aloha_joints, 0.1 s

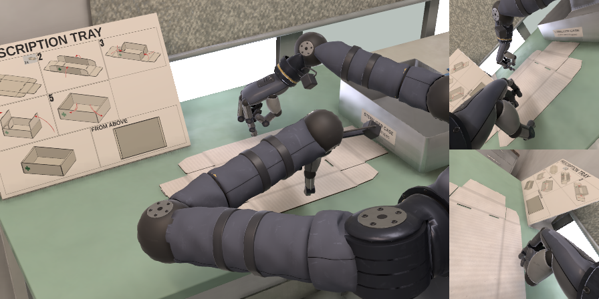R joints 76 8 -59 41 85 -64 -39, 718 -15 31, 3 8 -100, 47 88 8, 0, tips 21 44 80, 17 48 124, 6 43 75, -10 40 66, -22 39 59. L joints 74 35 -75 127 43 -86 67, 478 40 63, 10 -3 -99, -94 33 -11, 36, tips 16 -10 119, 16 -78 108, 6 -44 74, -10 -40 66, -21 -39 60. Torso joints 614. Base. Camera -437 782 882, 72 -44 -54, -53 -85 -1
[1.300, 0.610, -1.314, 2.216, 0.747, -1.502, 1.176, 0.37, 0.016, -0.010, 0.119, 0.016, -0.078, 0.108, 0.006, -0.044, 0.074, -0.010, -0.040, 0.066, -0.021, -0.039, 0.060, 1.335, 0.139, -1.034, 0.709, 1.482, -1.114, -0.683, 0.00, 0.021, 0.044, 0.080, 0.017, 0.048, 0.124, 0.006, 0.043, 0.075, -0.010, 0.040, 0.066, -0.022, 0.039, 0.059, 0.614, 0.000, 0.000, 0.000]

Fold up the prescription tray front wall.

[1.282, 0.606, -1.327, 2.211, 0.721, -1.492, 1.180, 0.29, 0.016, -0.018, 0.111, 0.016, -0.076, 0.107, 0.006, -0.043, 0.075, -0.010, -0.041, 0.066, -0.021, -0.039, 0.060, 1.335, 0.138, -1.034, 0.710, 1.478, -1.110, -0.682, 0.00, 0.021, 0.044, 0.080, 0.018, 0.048, 0.125, 0.006, 0.043, 0.075, -0.010, 0.040, 0.066, -0.022, 0.039, 0.060, 0.614, 0.000, 0.000, 0.001]
